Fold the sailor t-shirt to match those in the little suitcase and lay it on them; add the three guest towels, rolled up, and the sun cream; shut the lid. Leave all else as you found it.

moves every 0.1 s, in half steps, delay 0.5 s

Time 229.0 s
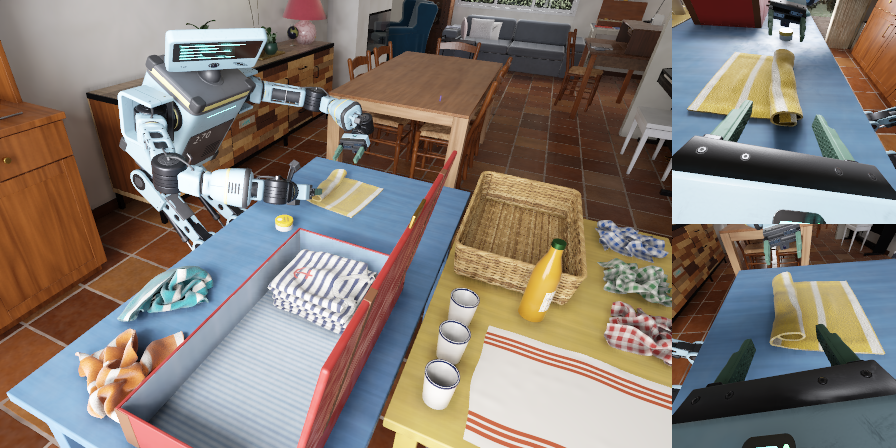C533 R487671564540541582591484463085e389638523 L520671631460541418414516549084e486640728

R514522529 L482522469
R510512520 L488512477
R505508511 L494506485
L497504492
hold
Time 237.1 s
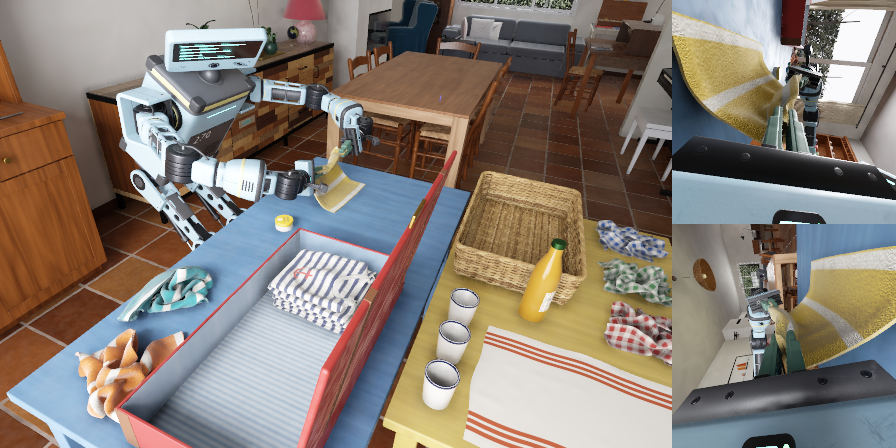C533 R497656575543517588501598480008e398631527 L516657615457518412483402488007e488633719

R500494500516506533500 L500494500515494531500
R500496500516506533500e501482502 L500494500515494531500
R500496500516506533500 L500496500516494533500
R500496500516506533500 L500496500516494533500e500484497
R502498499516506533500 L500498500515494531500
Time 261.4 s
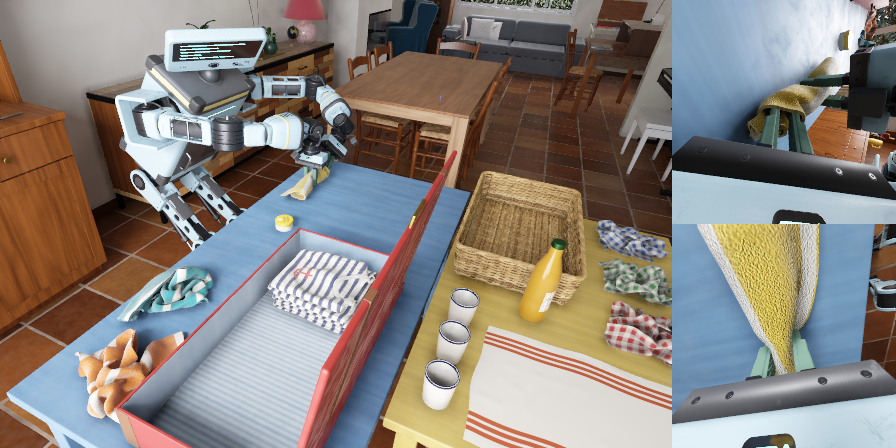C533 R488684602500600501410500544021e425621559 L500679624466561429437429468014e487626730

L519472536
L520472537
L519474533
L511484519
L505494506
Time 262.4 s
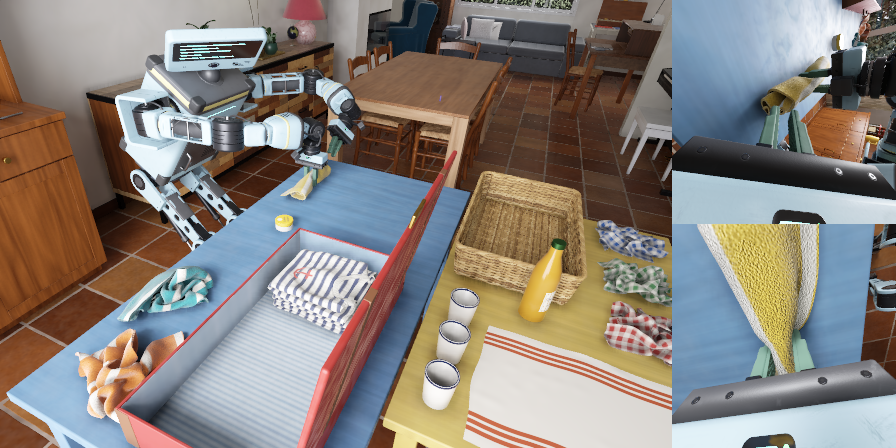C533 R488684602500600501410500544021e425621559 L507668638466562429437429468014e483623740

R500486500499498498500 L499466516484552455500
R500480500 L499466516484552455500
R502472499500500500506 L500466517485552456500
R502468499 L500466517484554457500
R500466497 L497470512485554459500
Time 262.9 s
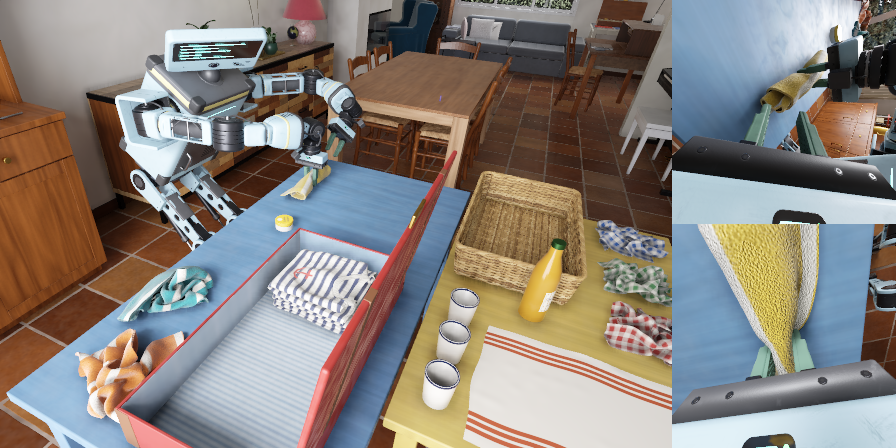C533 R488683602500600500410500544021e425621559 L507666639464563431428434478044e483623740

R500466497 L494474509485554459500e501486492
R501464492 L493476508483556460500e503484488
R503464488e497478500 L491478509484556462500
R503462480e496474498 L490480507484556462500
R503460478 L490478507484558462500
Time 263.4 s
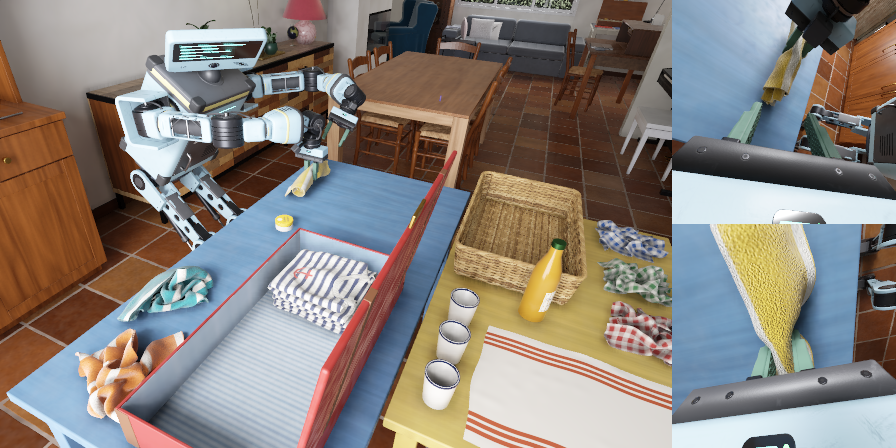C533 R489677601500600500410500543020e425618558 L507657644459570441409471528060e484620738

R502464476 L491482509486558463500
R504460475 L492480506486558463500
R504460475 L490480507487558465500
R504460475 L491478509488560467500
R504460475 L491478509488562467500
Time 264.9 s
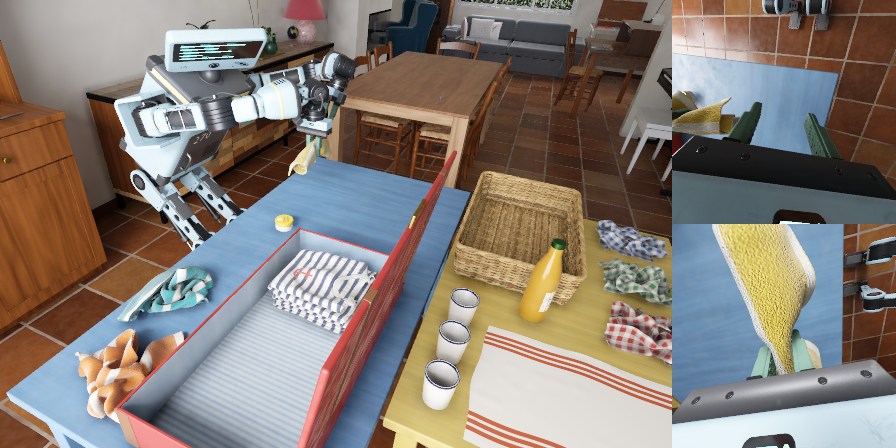C533 R491644583500600500410500543020e421603556 L499638650472593477558536573060e485610730

R512478462 L492490506501566477500e497480492
R511478465 L495488506502566479500e493472500
R511478465 L493486508506568481500e494472495
R512476462 L492488506509568481500e492470496
R511480465 L494490505507564482500e493476498
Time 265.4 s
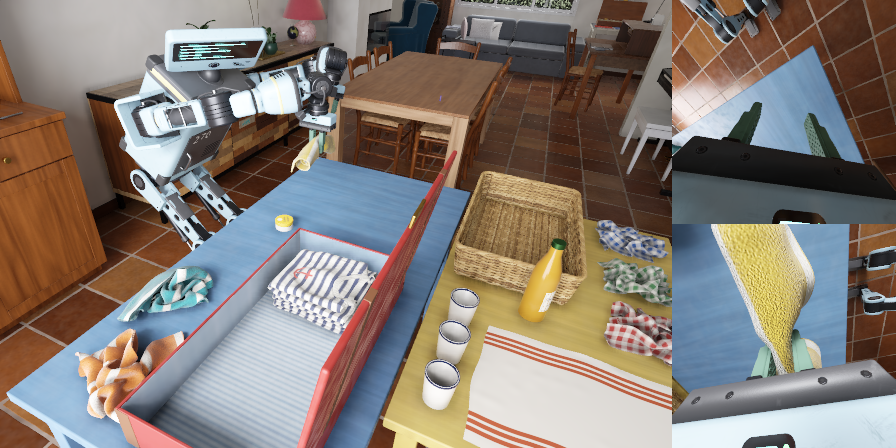C533 R494638573500600500410500543020e421600559 L497635652484598489596519522060e485608727

R508486477 L496494505505540489500e496486498
L500498503
hold
hold
hold
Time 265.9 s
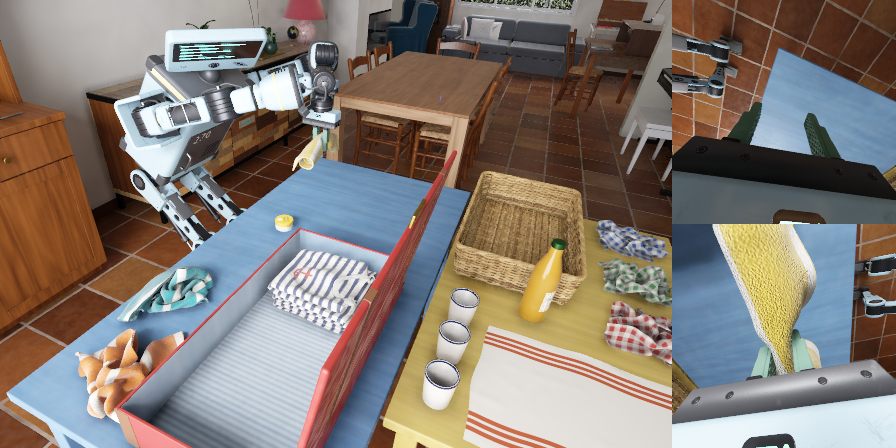C533 R497632564500600500410500543020e423599563 L495632654497600499594502466060e484601726

hold
hold
hold
hold
hold
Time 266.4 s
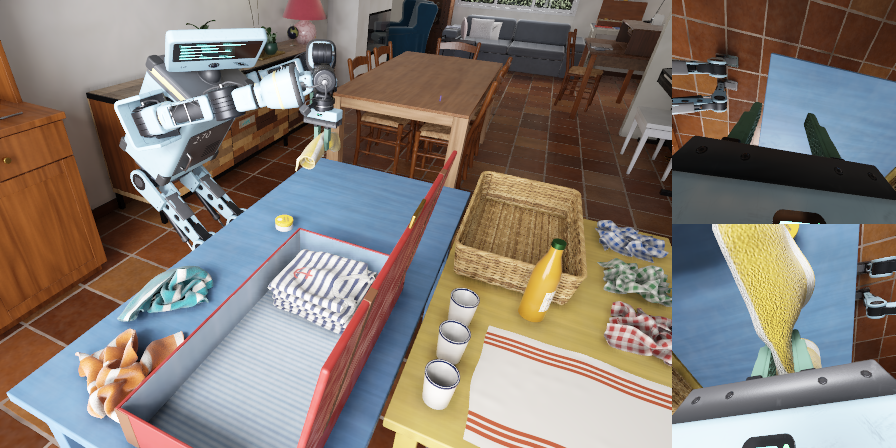C533 R498631562500600500410500543020e424599567 L495631654500600500590500456060e483600726

hold
hold
B500499500
B501497500
B501495500
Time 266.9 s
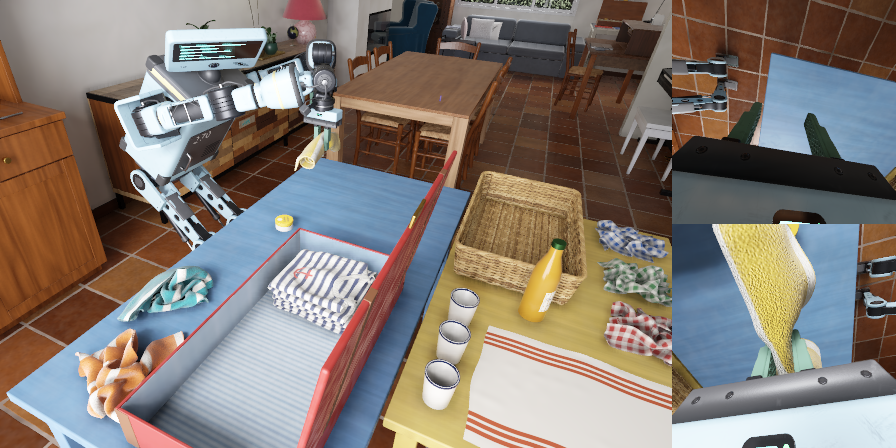C533 R498631562500600500410500543020e424599567 L495631654500600500590500456060e483600726

L499500498 B502493500
B502491500
B502489500
B502488500
B503486500
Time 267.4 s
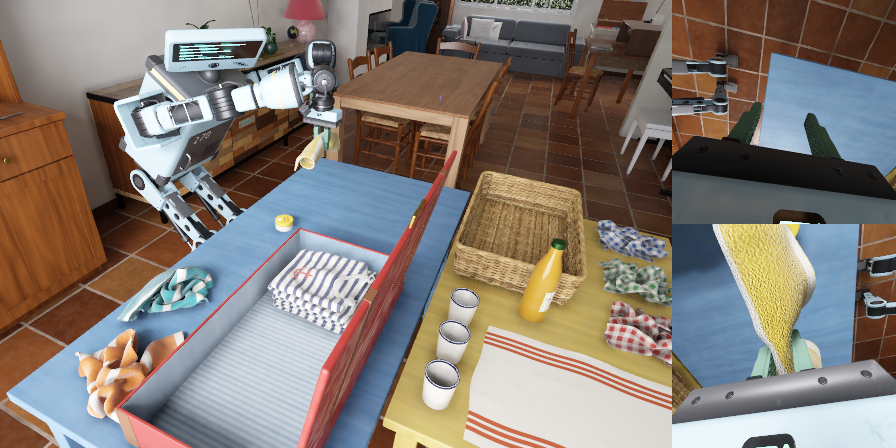C533 R498631562500600500410500543020e424599566 L495631653500600500590500456060e483600725

B504483500
B504481500
B504480500
B504478500
B505476500
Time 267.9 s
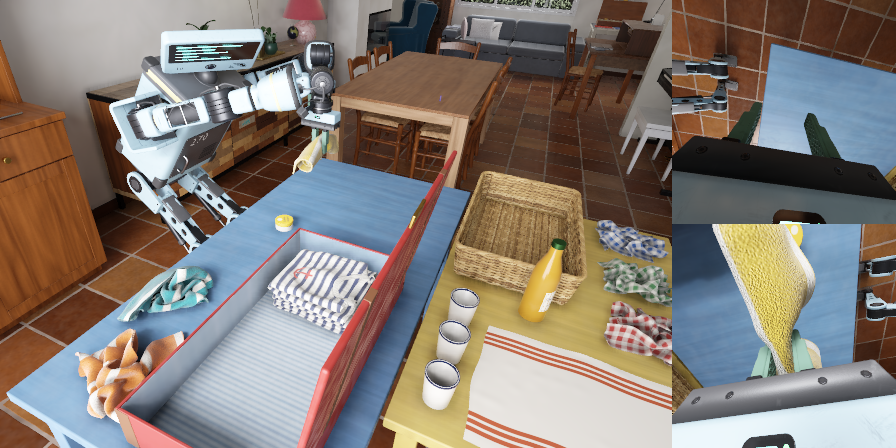C533 R496631556500600500410500543020e423599561 L493631648500600500590500456060e482600720

B505475499
B506473499
B506471500
B506470500
B506469500
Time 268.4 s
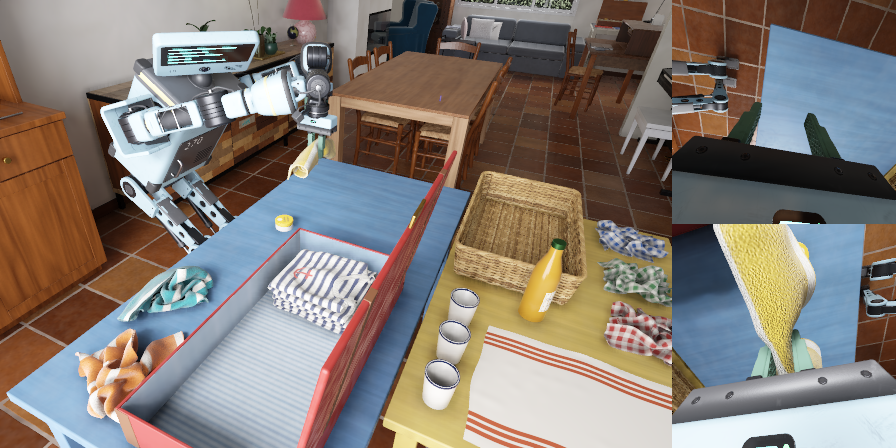C533 R493631545500600500410500543020e420599551 L491631637500600500590500456060e479600710

B507468500
B507467500
B507465500
B507464500
B508463500
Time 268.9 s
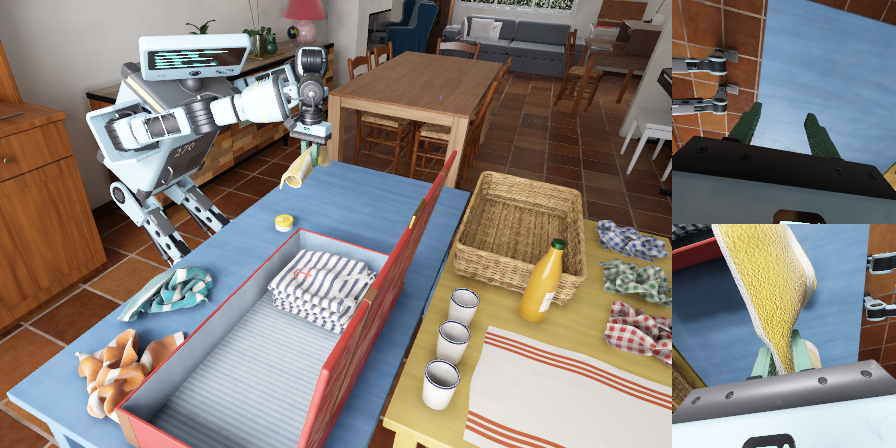C533 R489631530500600500410500543020e416599536 L487631621500600500590500456060e476600695

B508462499
B508462499
B508462500
B508461500
B508460500
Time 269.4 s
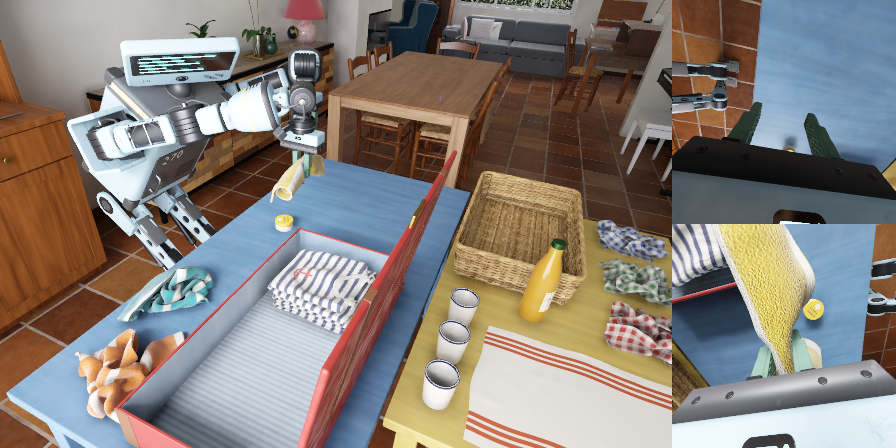C533 R485631511500600500410500543020e412599517 L482631603500600500590500456060e471600677

B508460500
B508460500
B508459499
B508459499
B508460500
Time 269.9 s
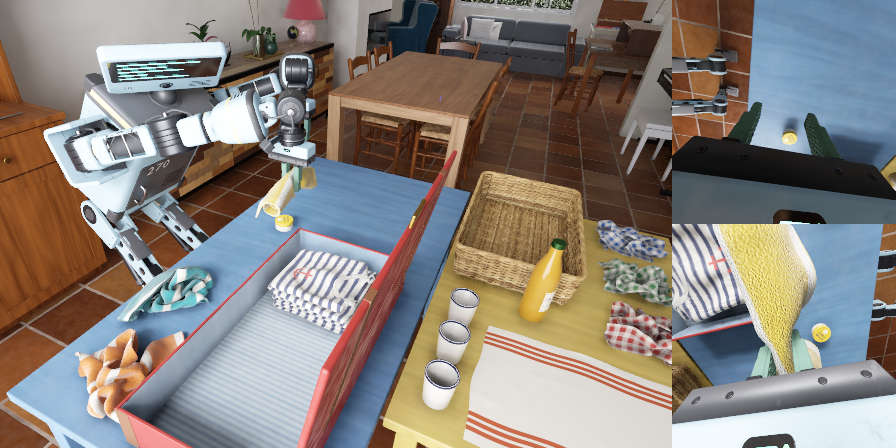C533 R479631490500600500410500544020e406599496 L477631581500600500590500456060e466600656

B508460500
B508461500
B508461500
B508461500
B508462500
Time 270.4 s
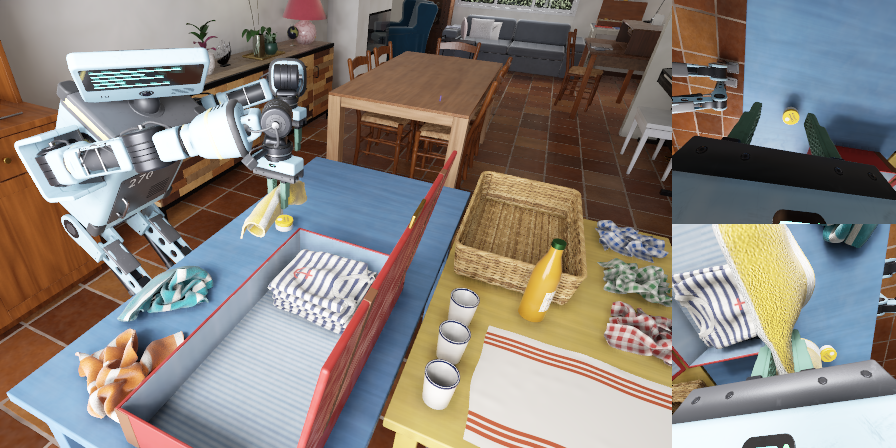C533 R473631467500600500410500544020e400599474 L471631559500600500590500456060e460600633

B508463500
B508463499
B507464499
B507465500
B507467500
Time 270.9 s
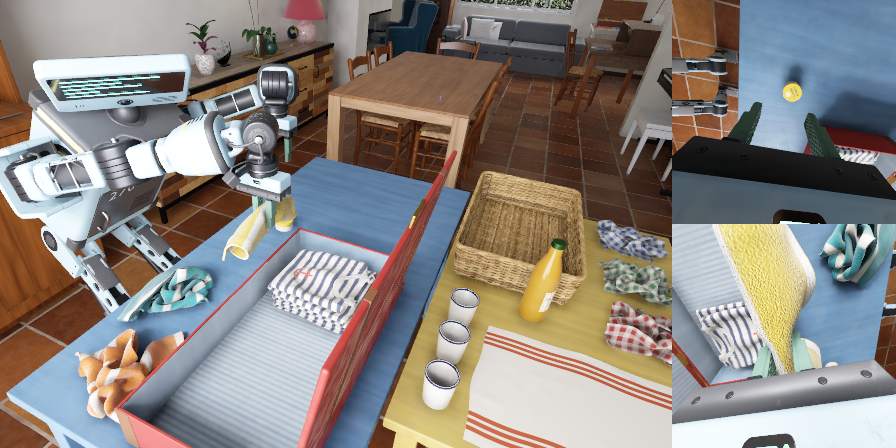C533 R468631446500600500410500544020e395599453 L465631538500600500590500456060e455600612

B507467500
B506468500
B506470500
B506472500
B506474500
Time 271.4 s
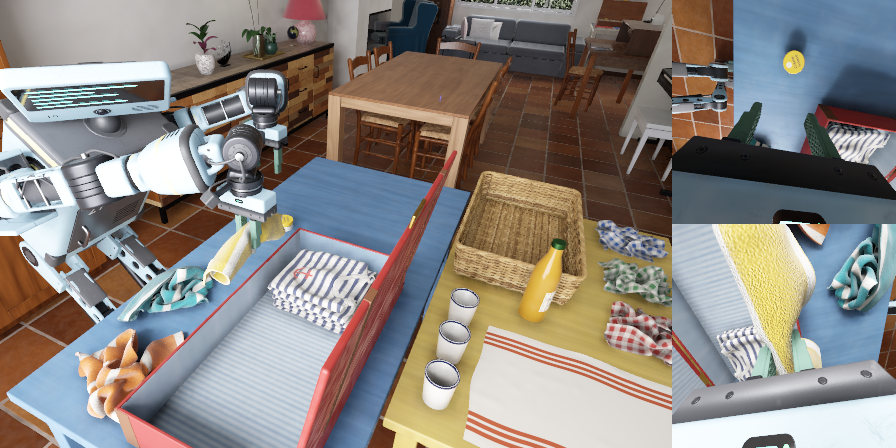C533 R462631425500600500410500544020e389599430 L460631516500600500590500455060e449600588

B505475500
B505476500
B504477499
B504479499
B504482500
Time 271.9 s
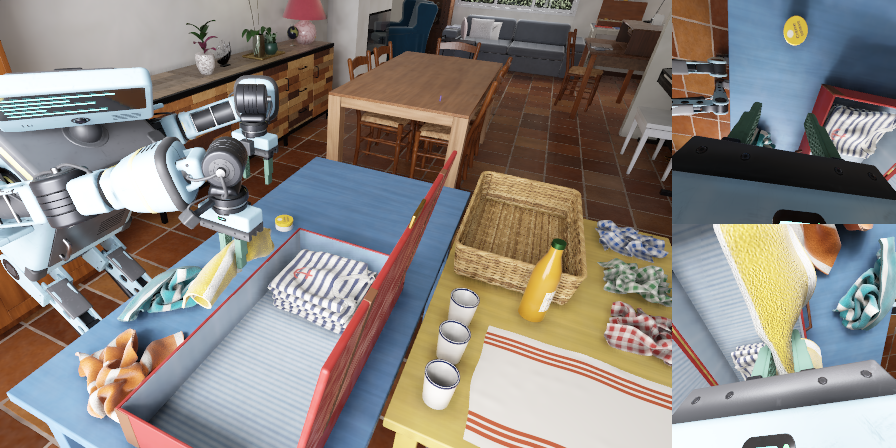C533 R458631409500600500410500544020e384599414 L456631500500600500590500455060e445600572

B504483500
B503485500
B502487500
B502489500
B502491500
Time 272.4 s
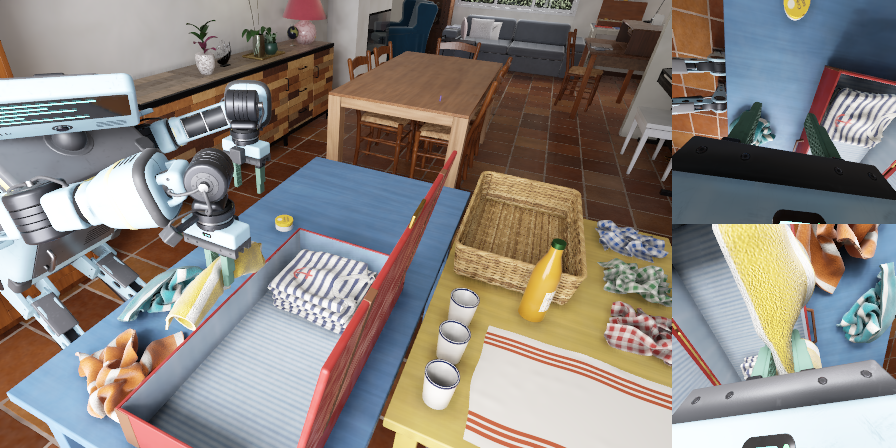C533 R455631397500600500410500544020e381599402 L453631488500600500589500455060e442600560

B502493500
B501495500
hold
hold
hold
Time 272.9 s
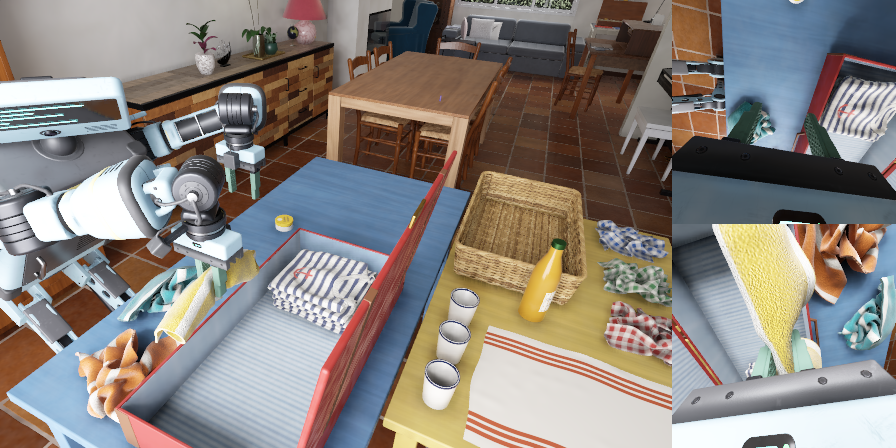C533 R453631390500600500410500544020e379599395 L451631482500600500589500455060e440600554

hold
hold
hold
hold
hold
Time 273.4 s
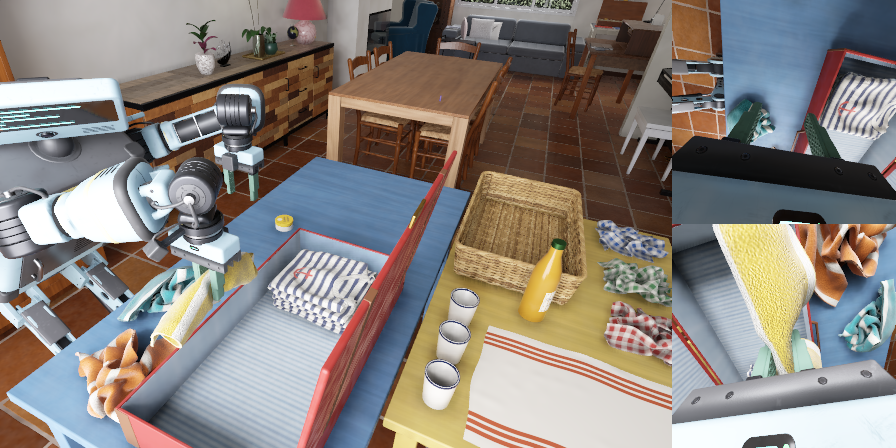C533 R453631389500600500410500544020e379599394 L451631481500600500589500455060e439600553

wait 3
R513536501
R524572500
R523576498
R518562497
R513554501
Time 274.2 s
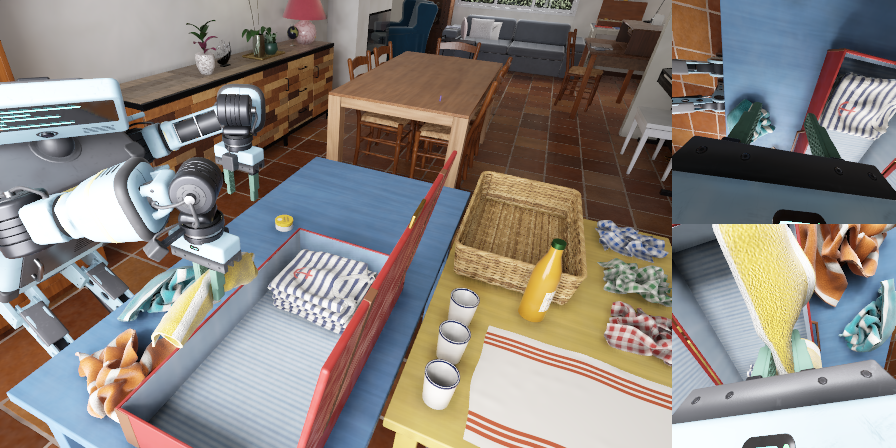C533 R452631389500600500410500544020e379599394 L451631480500600500589500455060e439600552

R512554499
R510554497
R509552499
R507550500
R506554501
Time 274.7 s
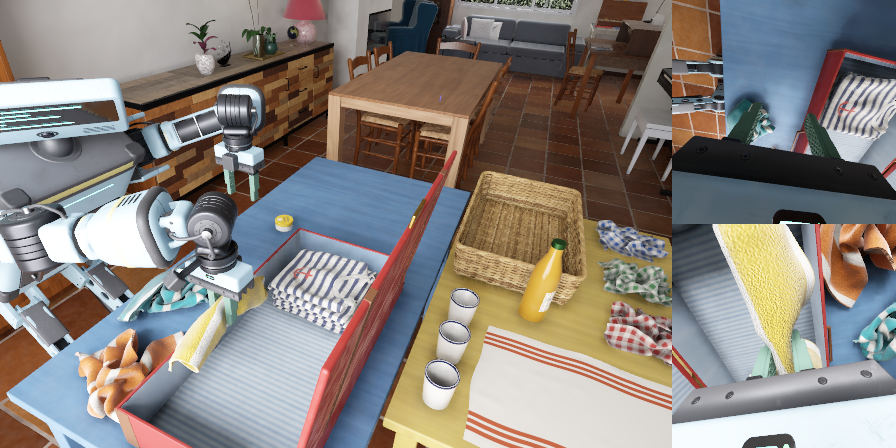C533 R457648389499600500410500544020e382607395 L451631480500600500589500455060e439600552

R501564502
R496574501e488528469
R488562504
R480544510502500499500
R475526513
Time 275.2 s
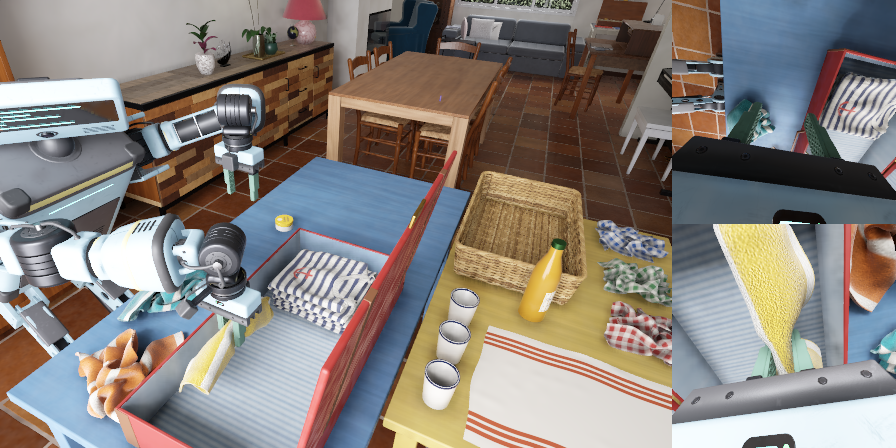C533 R460662388500600500410500544020e384615395 L451631480500600500589500455060e439600552

R472516513
R478508511
R481506509
R489502505
hold
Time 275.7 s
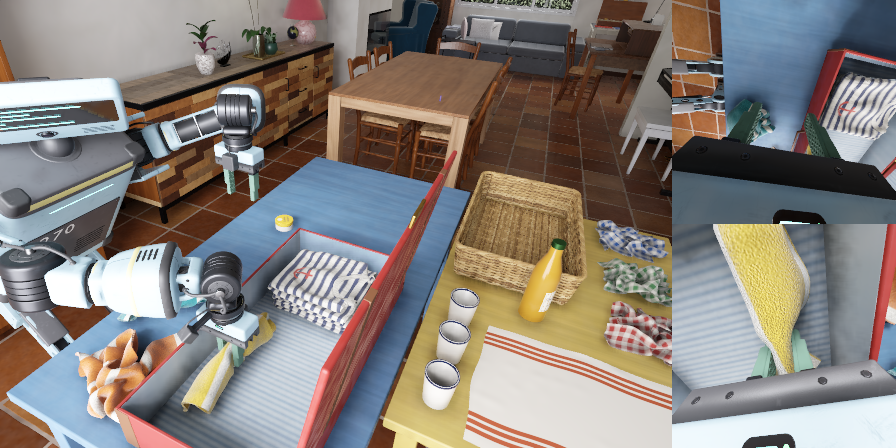C533 R456678390500600500410500544020e379622384 L451631480500600500589500455060e439600553

hold
hold
hold
hold
hold
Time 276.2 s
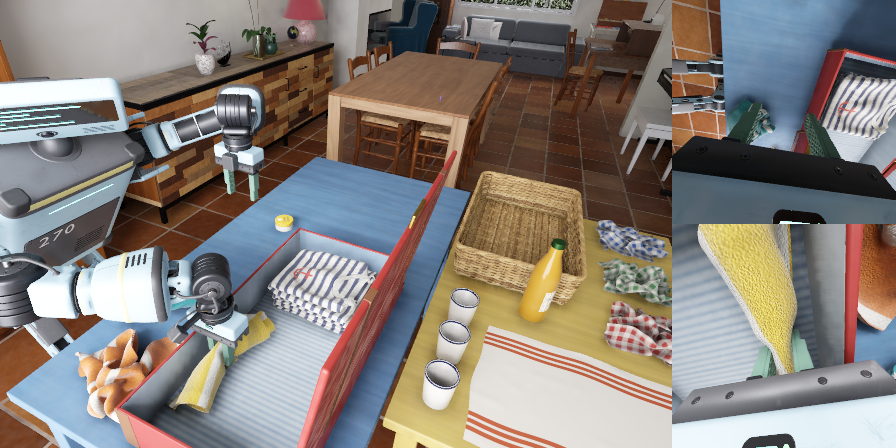C533 R452679392500600500410500544020e376622379 L451631480500600500589500455060e439600553

hold
R500500500498500501538
hold
R503500500
hold
R502496499
R502486499
R503472500
R500458500
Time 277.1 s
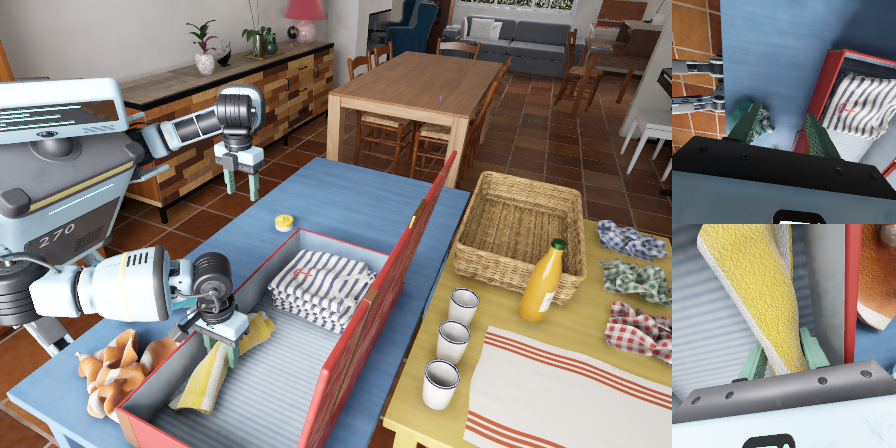C533 R452679392500600499410500544051e377622380 L451631480500600500589500455060e439600553

R500440500
R499422498
R492410503e496450505 Le500500500
R486406508e492446503
R475410513e482448493
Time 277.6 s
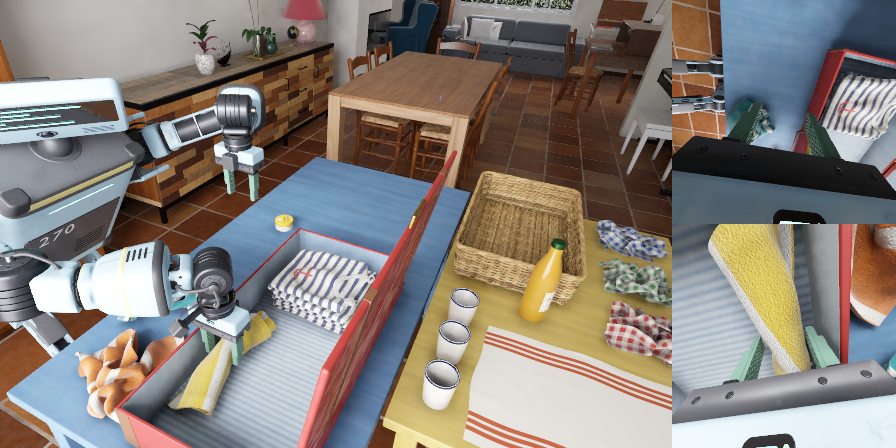C533 R453675392500600500410500544058e377620380 L451631480500600500589500455060e439600552

R467426516
R475458510
R491486504
R500500500
hold
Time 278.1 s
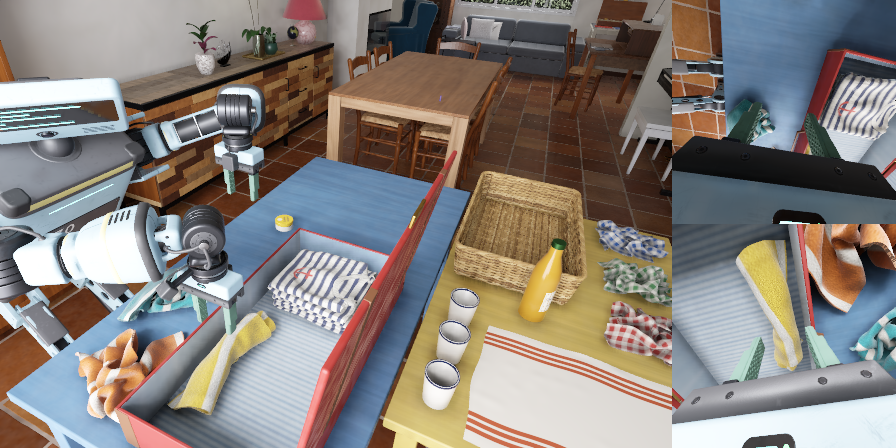C533 R451652393500600500410500544058e376609381 L451631480500600500589500455060e439600552

R497504502501500502483 L496502498501502502480
R471512514509498509500 L482520486501510512500
R444524526516496515500 L470540472500516524500
R431528531520496520500 L462548466501520529500
R430528533521498519500e477524462 L460546465501522529500
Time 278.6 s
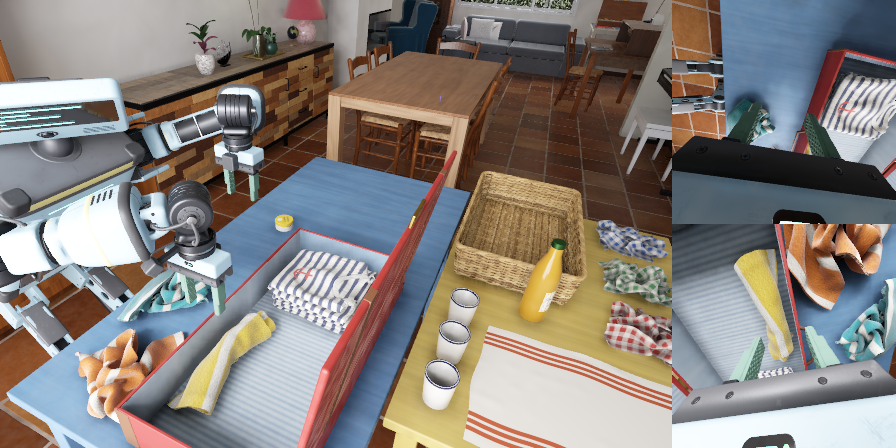C533 R447645395500600500410500544058e373604379 L451631480500600500589500455060e439600552

R429528535521498519500e476522463 L460544465501522529500
R430528533520498520500 L461544467501522529500
R430526533521496522500 L464546467501522529500
R430528533523496521500 L464546467501522529500
R429526532521498519500 L461544467501522529500
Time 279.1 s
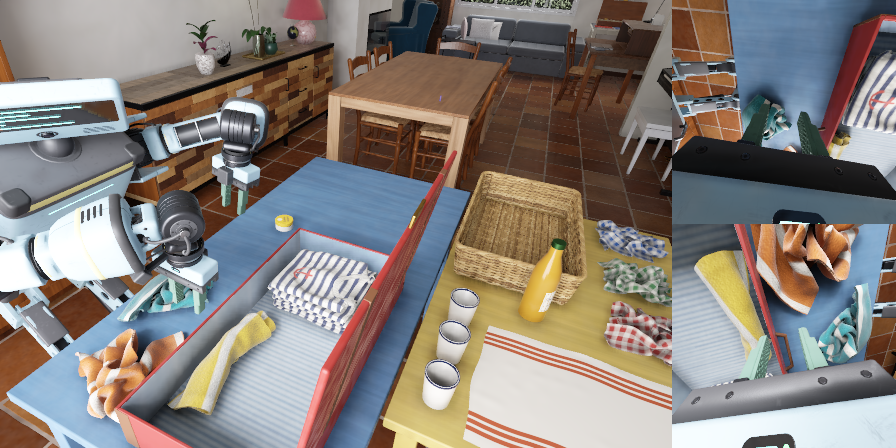C533 R435649401488599511410485541041e370607373 L444639474483598502582516445040e442604548

R429526532520498520500e477528475 L461544467501520529500
R432526532521496522500 L462544468503520528500
R435528533520498520500 L463544473502520526500e497536455
R445542533513498511500 L459554488500512517500e499532481
R459552532505500504500 L458558506499504506500
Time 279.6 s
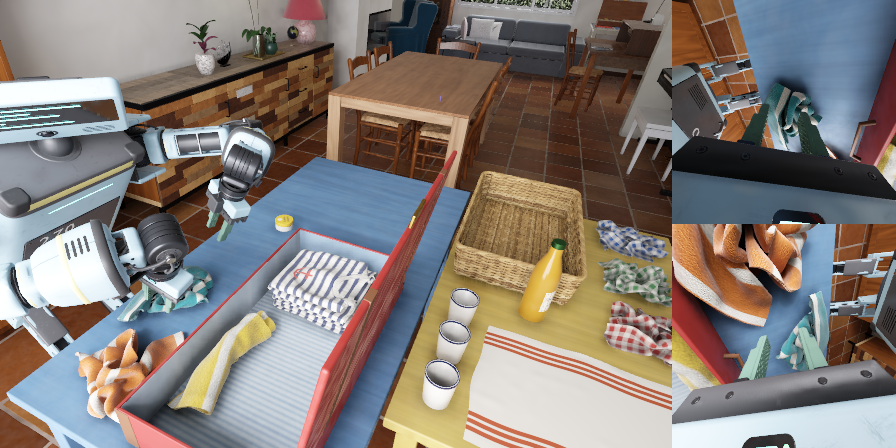C533 R416657410471591529414462533041e363615364 L434651465458590509561536430040e444614536

R479536523 L473536510
R493514508500500500500 L491514504
hold
hold
R501506502 L496492508
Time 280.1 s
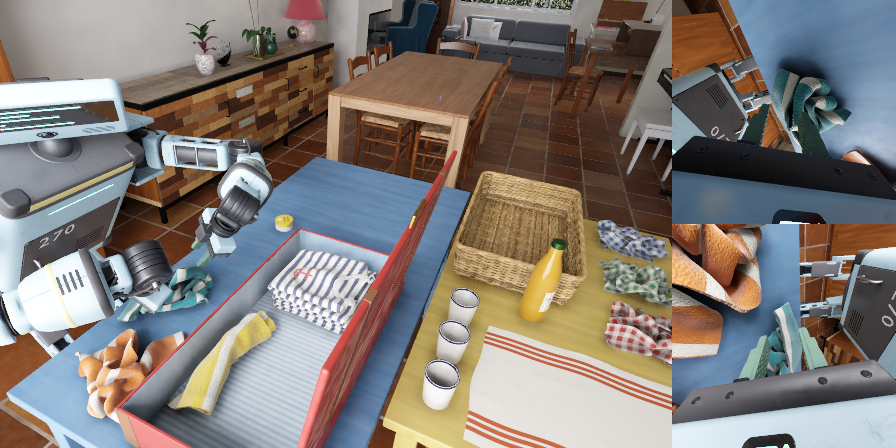C533 R399666419457581541420445525041e357625358 L423665459442579518541548422040e444625525

R501510504 L488484514502500499500
R496512505 L482490513
R494510505 L481500509
R494510505 L485510506
R495510506 L488516504
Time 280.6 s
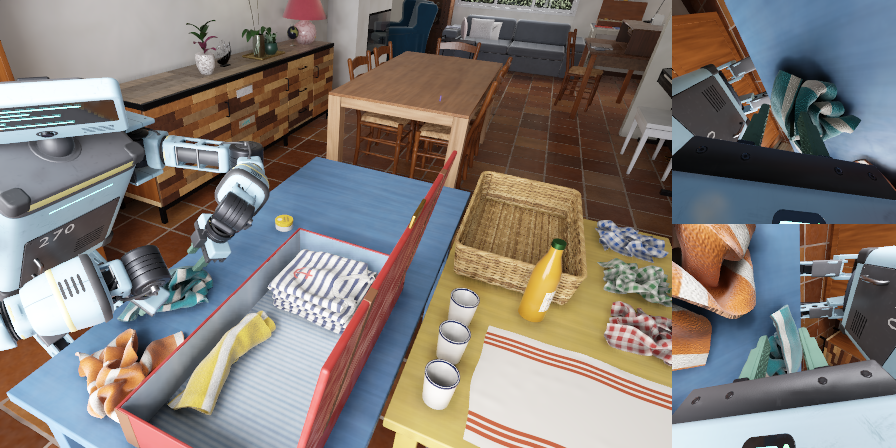C533 R397670420457581541420445525041e356627357 L420668460442579518541547422040e444627527

R495512506 L495516496
R494512505 L503512488
R494512505 L508512484
R495512506 L505514484
R495510506 L499516491
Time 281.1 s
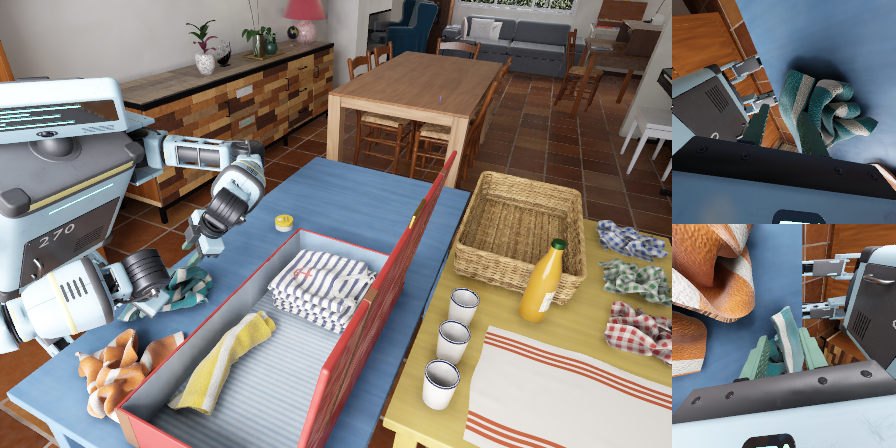C533 R396673422457581541420445525041e356629357 L415668463442580518541547422040e445628529

R495510506e499498498 L490518500
R494510505 L485520506
R495508506 L485518506e500506507
R497506502 L491510504e500498507
L497504502
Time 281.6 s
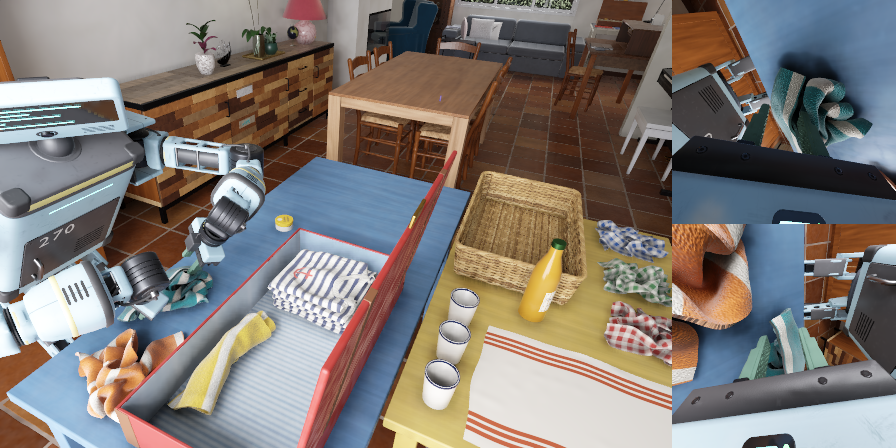C533 R395676424457581541420445525041e356631357 L416671460442580518541548422040e444629526

hold
R500500500
R498500501500500500460 L502500499500500500460
R500502503 L500502497498500501500
R498506504500502500500 L498504497
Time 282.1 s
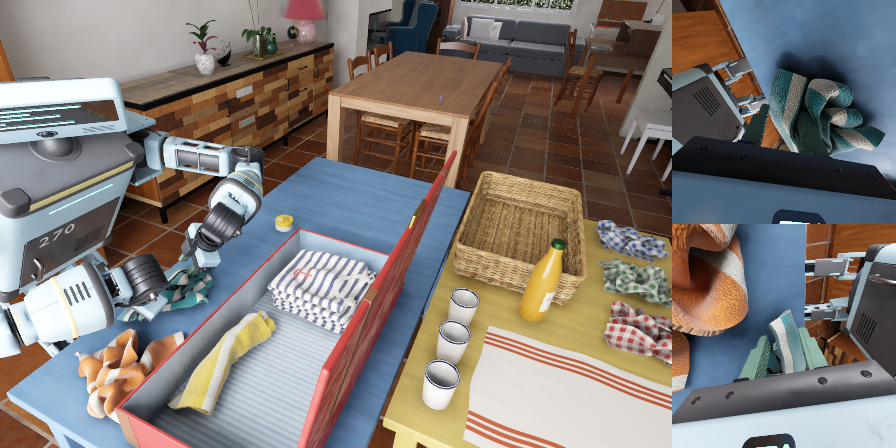C533 R393678425457581541420445525041e355631357 L413676461442580518541548422040e444631528

hold
hold
hold
hold
hold
hold
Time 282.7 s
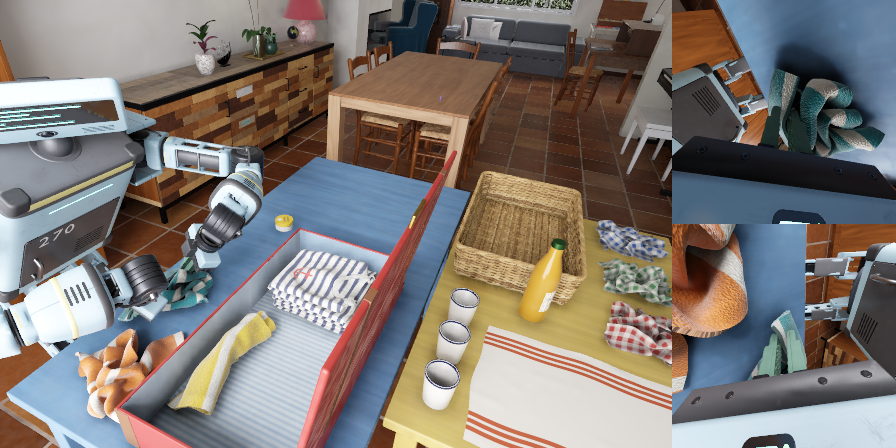C533 R393679425458581541420445525005e355631357 L413676460442579518541547422005e444632527

L500500503
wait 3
R505484496494500495500 L503488498501488492500
R509468496487502489500 L505474496503478480500
R511460495485502489500 L506466498503474478500
R511460495485502489500 L506468495505474479500
R512462493486502488500 L509468496505474479500
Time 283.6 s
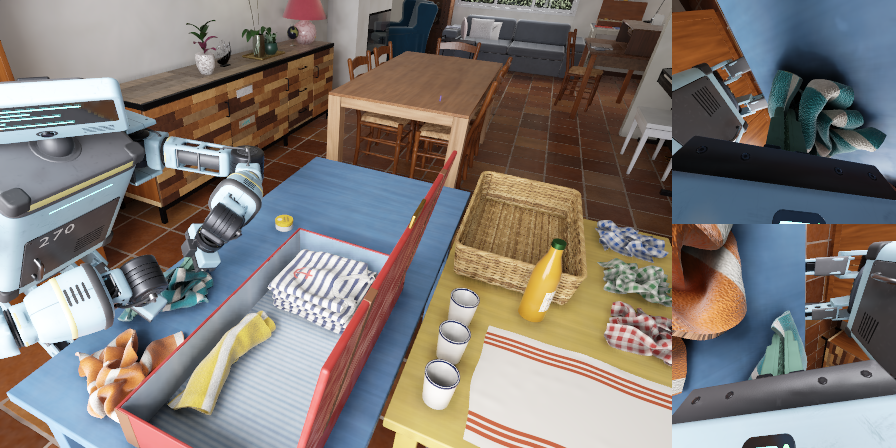C533 R393679425458581541420445526004e355631356 L413676461442580518541547422003e444632528

R511462495486502488500 L508468497505474476500
R511460495486502488500 L506466498503474478500e498454507
R511460495483502487500 L508468497505474479500e496452501
R511462492483504487500 L508468497505474479500
R512460493485504486500e499458506 L509466499503476478500e497476500
